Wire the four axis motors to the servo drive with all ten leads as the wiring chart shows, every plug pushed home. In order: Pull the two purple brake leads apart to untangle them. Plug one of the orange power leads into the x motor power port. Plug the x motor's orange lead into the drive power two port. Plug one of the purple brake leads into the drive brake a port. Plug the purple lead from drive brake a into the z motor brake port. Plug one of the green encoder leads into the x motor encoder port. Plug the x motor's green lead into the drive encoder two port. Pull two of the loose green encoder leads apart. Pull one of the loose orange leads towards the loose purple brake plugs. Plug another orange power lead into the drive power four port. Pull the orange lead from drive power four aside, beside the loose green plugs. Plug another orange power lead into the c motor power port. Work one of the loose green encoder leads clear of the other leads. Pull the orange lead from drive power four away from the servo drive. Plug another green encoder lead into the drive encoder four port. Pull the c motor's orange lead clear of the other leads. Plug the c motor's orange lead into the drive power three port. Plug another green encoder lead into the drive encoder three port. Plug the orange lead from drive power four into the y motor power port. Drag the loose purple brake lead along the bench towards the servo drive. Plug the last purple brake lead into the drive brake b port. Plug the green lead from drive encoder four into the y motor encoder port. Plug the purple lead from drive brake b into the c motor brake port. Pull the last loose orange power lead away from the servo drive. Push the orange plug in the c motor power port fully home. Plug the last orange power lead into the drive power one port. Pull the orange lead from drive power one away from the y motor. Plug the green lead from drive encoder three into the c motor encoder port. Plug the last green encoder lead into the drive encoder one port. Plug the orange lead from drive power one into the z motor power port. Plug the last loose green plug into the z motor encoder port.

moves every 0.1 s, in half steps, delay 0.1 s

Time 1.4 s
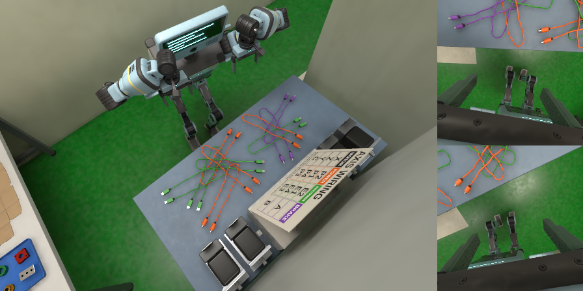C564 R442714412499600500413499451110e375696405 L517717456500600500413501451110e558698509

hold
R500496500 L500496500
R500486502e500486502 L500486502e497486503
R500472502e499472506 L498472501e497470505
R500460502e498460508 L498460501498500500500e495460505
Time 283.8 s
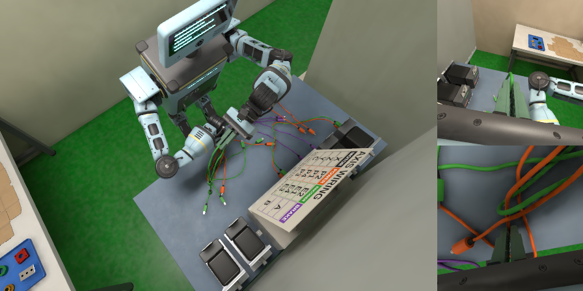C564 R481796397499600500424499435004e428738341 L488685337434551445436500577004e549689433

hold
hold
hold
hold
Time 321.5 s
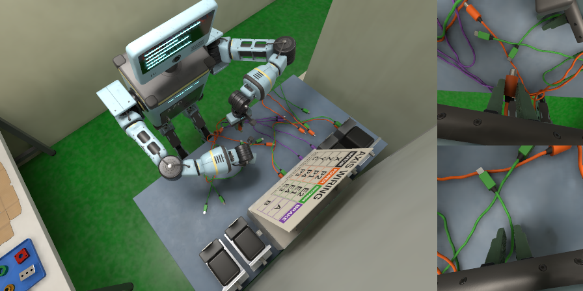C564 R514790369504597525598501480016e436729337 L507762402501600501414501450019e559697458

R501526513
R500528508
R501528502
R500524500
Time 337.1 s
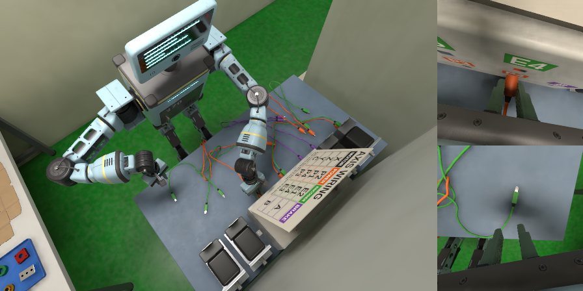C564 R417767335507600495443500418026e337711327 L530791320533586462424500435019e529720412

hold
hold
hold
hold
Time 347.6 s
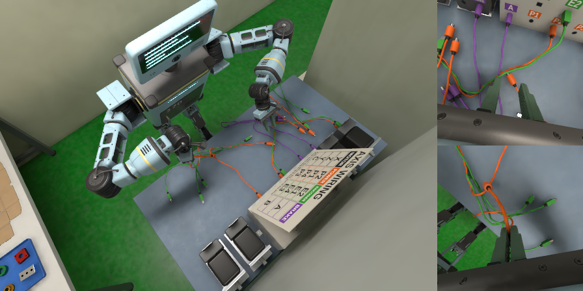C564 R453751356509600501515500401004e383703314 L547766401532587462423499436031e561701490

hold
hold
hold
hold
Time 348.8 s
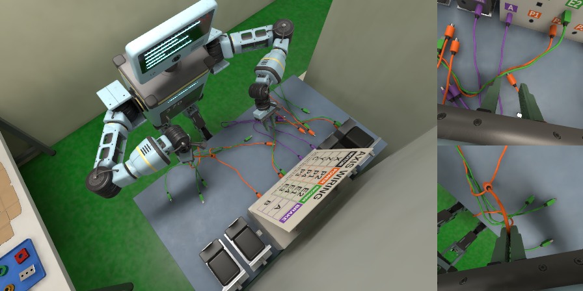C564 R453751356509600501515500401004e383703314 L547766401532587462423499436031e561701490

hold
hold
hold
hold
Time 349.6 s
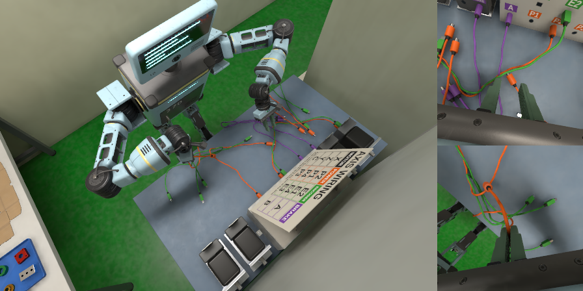C564 R453751356509600501515500401004e383703314 L547766401532587462423499436031e561701490

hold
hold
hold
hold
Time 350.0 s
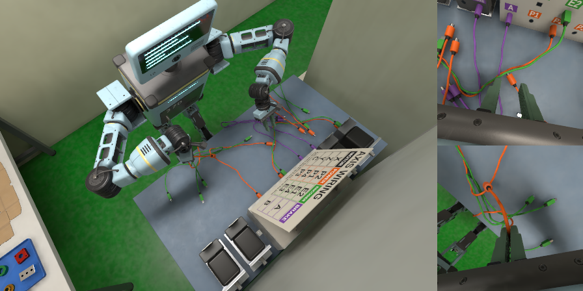C564 R453751356509600501515500401004e383703314 L547766401532587462423499436031e561701490

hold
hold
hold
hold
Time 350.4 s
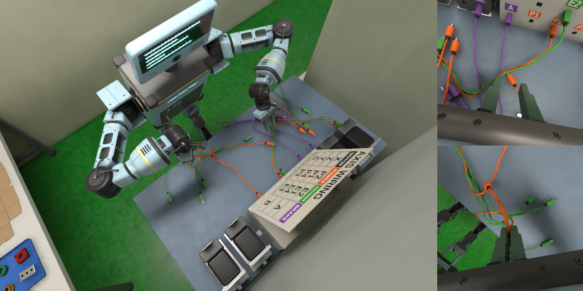C564 R453751356509600501515500401004e383703314 L547766401532587462423499436031e561701490

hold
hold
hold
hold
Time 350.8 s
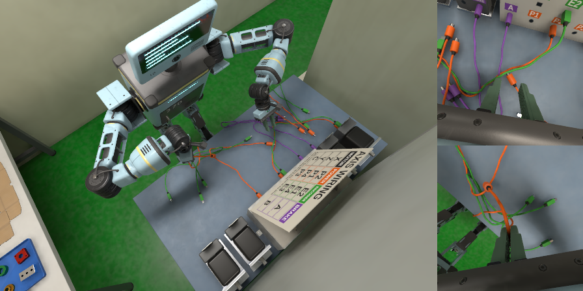C564 R453751356509600501515500401004e383703314 L547766401532587462423499436031e561701490

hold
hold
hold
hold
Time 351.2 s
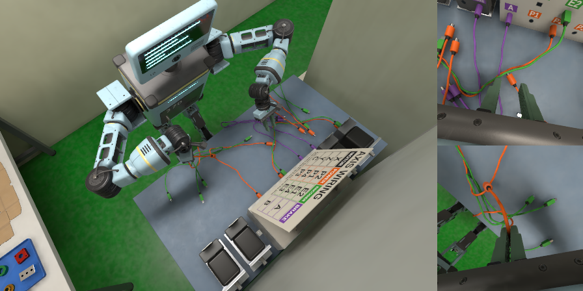C564 R453751356509600501515500401004e383703314 L547766401532587462423499436031e561701490

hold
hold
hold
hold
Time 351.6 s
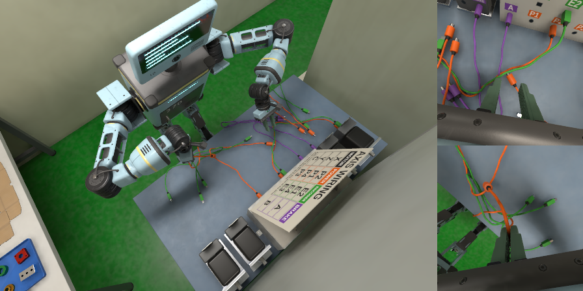C564 R453751356509600501515500401004e383703314 L547766401532587462423499436031e561701490

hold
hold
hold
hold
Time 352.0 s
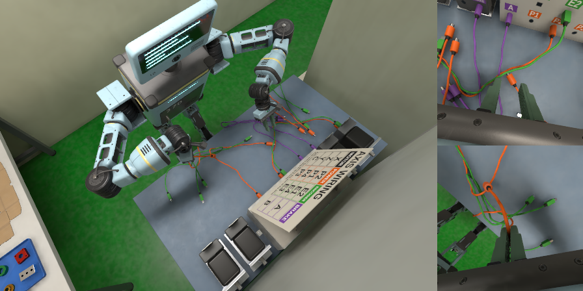C564 R453751356509600501515500401004e383703314 L547766401532587462423499436031e561701490

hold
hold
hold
R494500492500510500500
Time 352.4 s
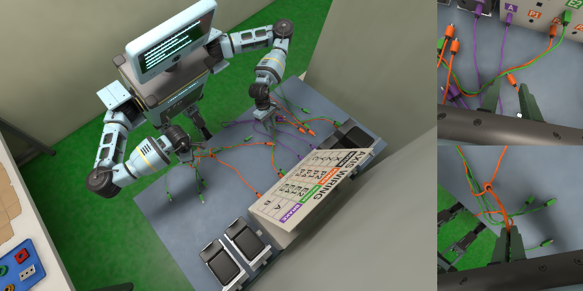C564 R453751356509600501515500401004e383703314 L547766401532587462423499436031e561701490

R487502485500522500500
R480504474500538502500
R472506462499552504500
R467506457501560504500
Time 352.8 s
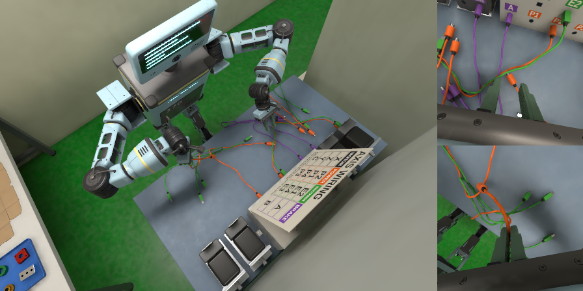C564 R451752353509600500499500400004e379703314 L547766401532587462423499436031e561701490

R465506456501562504500e455496505
R468510455501562504500
R470514454501564504500
R473522452503564505500
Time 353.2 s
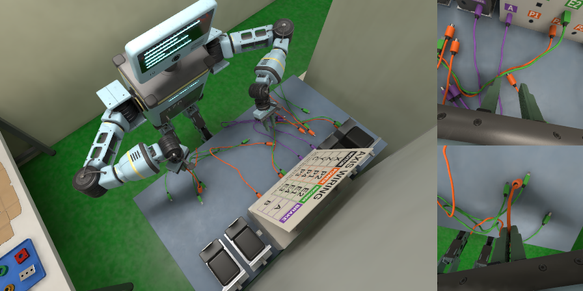C564 R443754342504600497449500414004e368704316 L547766401532587462423499436031e561700490

R476526449503562503500
R479532450503560503500
R483536453503556503500
R487540462503546503500
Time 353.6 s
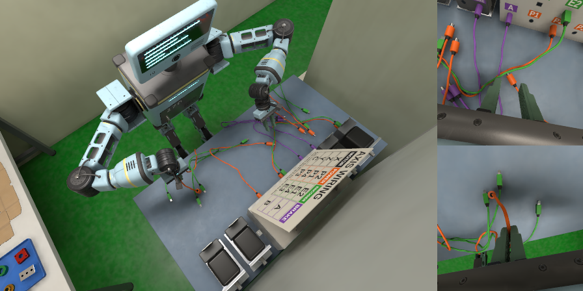C564 R438760331500600499415500447004e361708317 L547766401532587462423499436031e561700490

R490544473502536500500
R495548480500528500500e496512501
R499550485500520500500e498510500
R501550488500518500500
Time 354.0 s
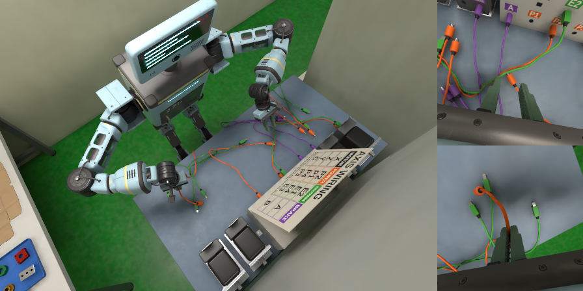C564 R436771326499600500404499471004e360711317 L547766401532587462423499436031e561701490

R501550488498518500500
R499552489500514500500
R500550492500510500500
R500552492500508500500
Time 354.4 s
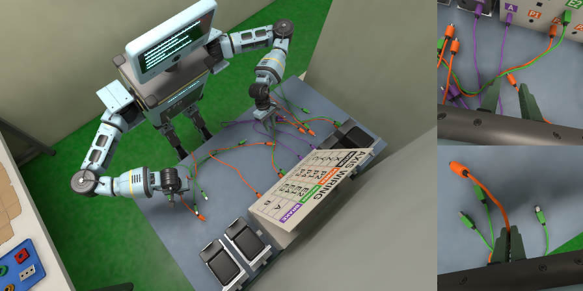C564 R436782323499600500402499482004e360716317 L547766401532587462423499436031e561700490

R502554492
R502550492
R501546494
R501534496
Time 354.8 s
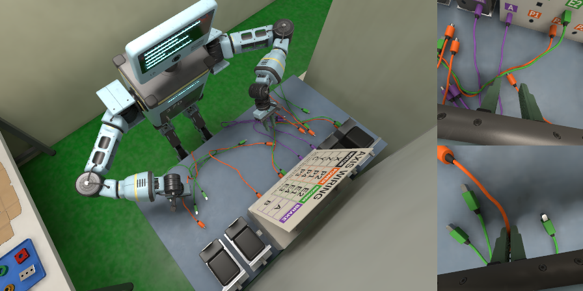C564 R436792322499600500401499484004e362719317 L547766401532587462423499436031e561700490

R500522498
R500512500
R500504500e500494498
hold
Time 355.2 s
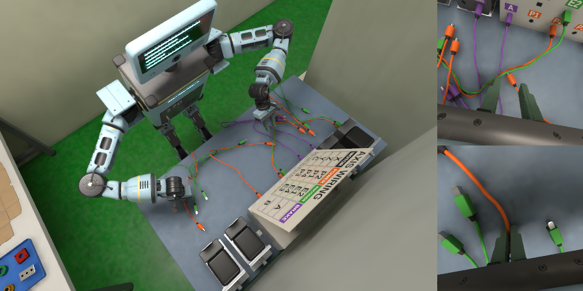C564 R436798321499600500401499484004e363721317 L547766401532587462423499436031e561701490

hold
hold
hold
hold
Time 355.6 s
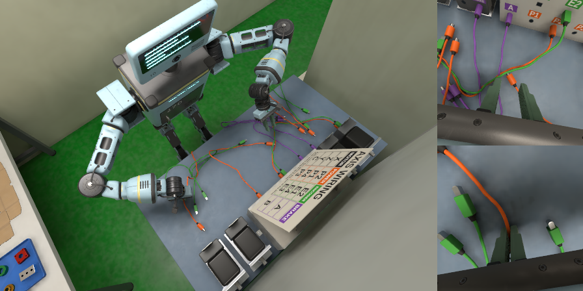C564 R437797321499600500401499484004e363721317 L547766401532587462423499436031e561701490

hold
hold
hold
hold
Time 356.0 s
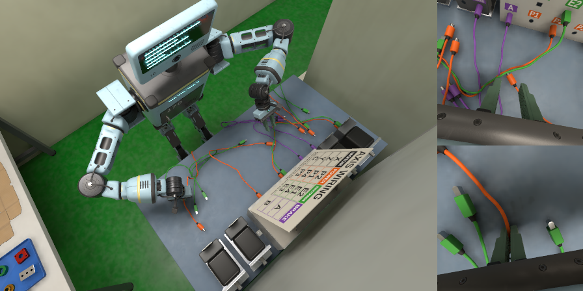C564 R437797321499600500401499484004e363721317 L547766401532587462423499436031e561701490

hold
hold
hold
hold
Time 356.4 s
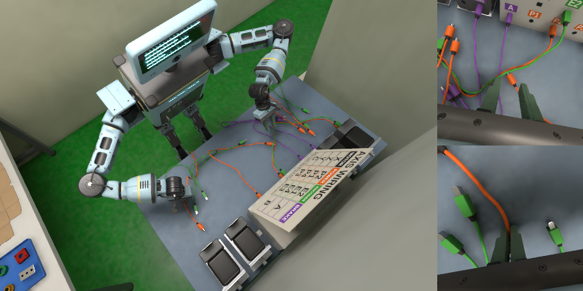C564 R437797321499600500401499484004e363721317 L547766401532587462423499436031e561701490

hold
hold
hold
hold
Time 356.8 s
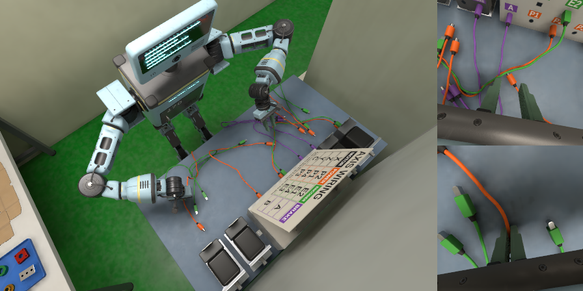C564 R437797321499600500401499484004e363721317 L547766401532587462423499436031e561701490

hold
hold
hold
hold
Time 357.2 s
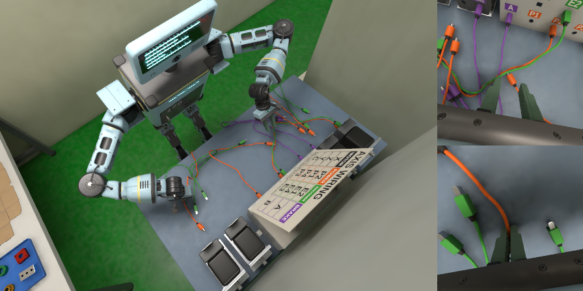C564 R437797321499600500401499484004e363721317 L547766401532587462423499436031e561701490

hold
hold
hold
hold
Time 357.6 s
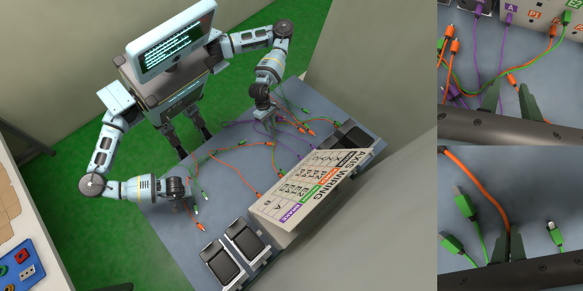C564 R437797321499600500401499484004e363721317 L547766401532587462423499436031e561701490

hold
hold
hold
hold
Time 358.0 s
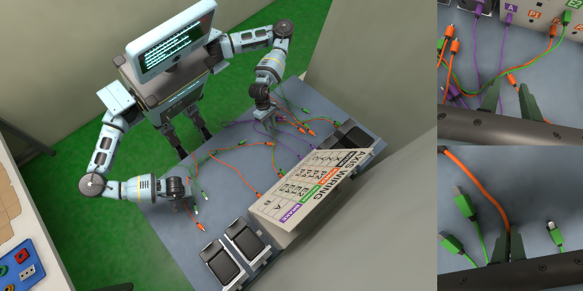C564 R437797321499600500401499484004e363721317 L547766401532587462423499436031e561701490

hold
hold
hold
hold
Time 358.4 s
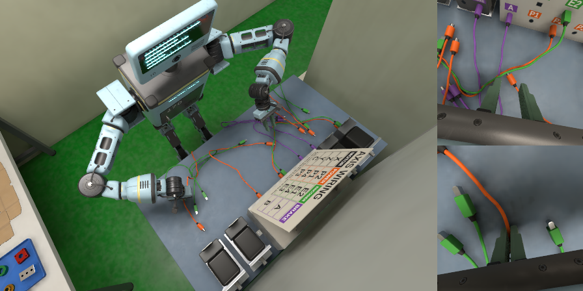C564 R437797321499600500401499484004e363721317 L547766401532587462423499436031e561701490

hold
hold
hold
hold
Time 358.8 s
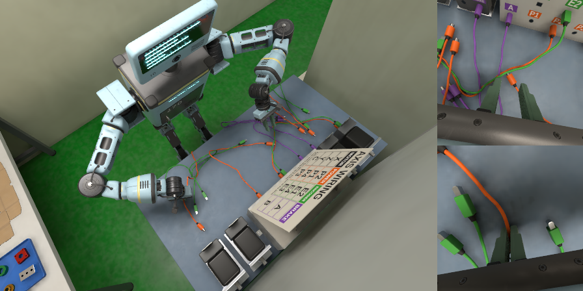C564 R437797321499600500401499484004e363721317 L547766401532587462423499436031e561701490

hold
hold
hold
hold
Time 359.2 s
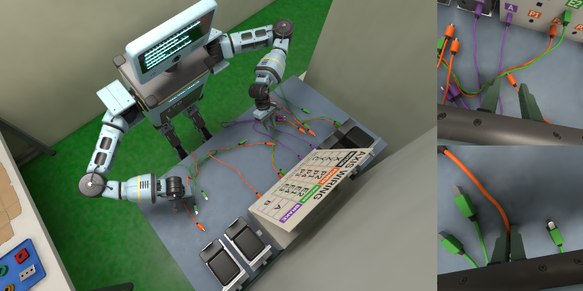C564 R437797321499600500401499484004e363721317 L547766401532587462423499436031e561701490

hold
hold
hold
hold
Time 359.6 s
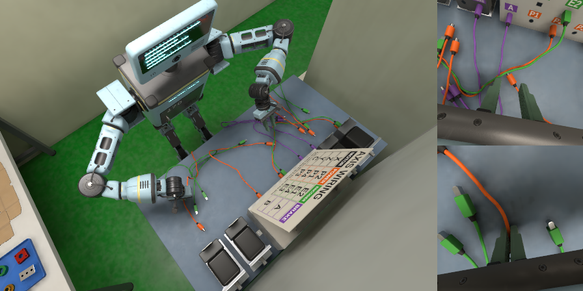C564 R437797321499600500401499484004e363721317 L547766401532587462423499436031e561701490

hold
R500500500500502500522
hold
hold
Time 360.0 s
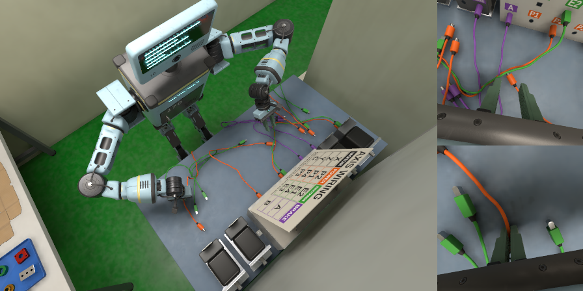C564 R437797321499600500401499485015e363721317 L547766401532587462423499436031e561701490

hold
hold
hold
R500500500500498500505
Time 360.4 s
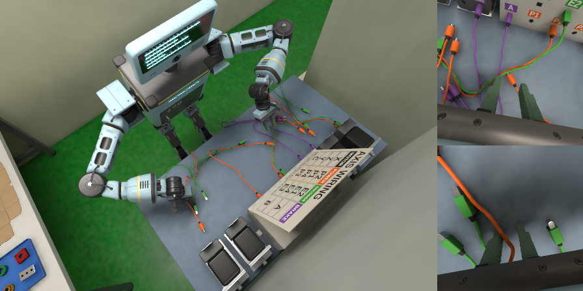C564 R437797321499600500401499485026e363721317 L547766401532587462423499436031e561701490

R500496500
R500488500
R500474500
R500462498498500500500
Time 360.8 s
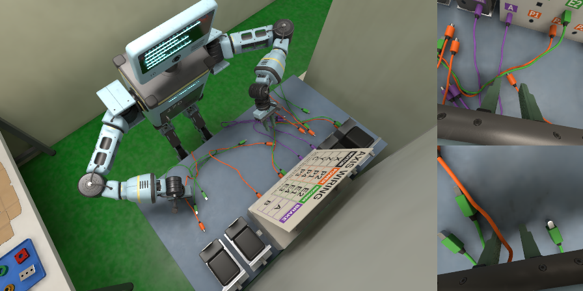C564 R437795321499600500401499484031e362720317 L547766401532587462423499436031e561701490

R507454489496496499500
R516456475490486498500
R530472454481474495500
R540486438471464491500
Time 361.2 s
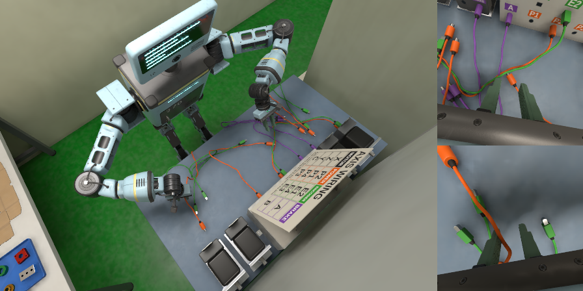C564 R439786317501600494403500477031e363717316 L547766401532587462423499436031e561701490

R541494434466458488500e507494498
R540498438466454486500e498494500
R542498438467454482500e493500502
R545500435472460481500
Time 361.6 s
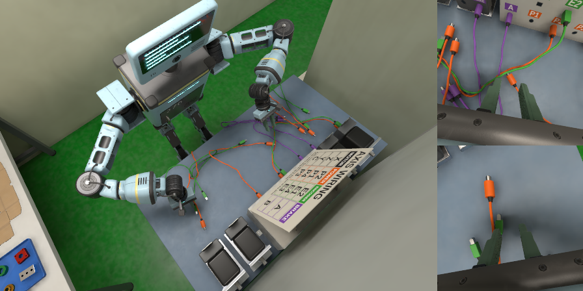C564 R448785303516595474415500447031e363716316 L547766401532587462423499436031e561701490

R545506435478466482500
R541512444483474486500
R528516464490486491500
R514514483
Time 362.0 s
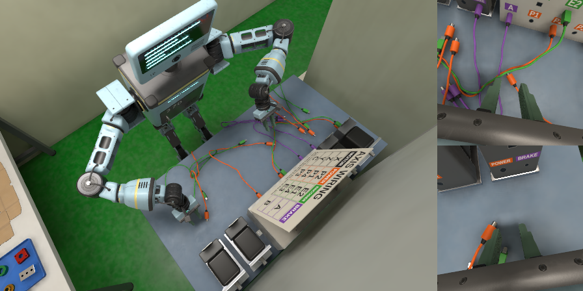C564 R457786292533588466428500430031e364718316 L547766401532587462423499436031e561701490

R503508495499498498500
R500502500
R498500501500500500500
R500500500
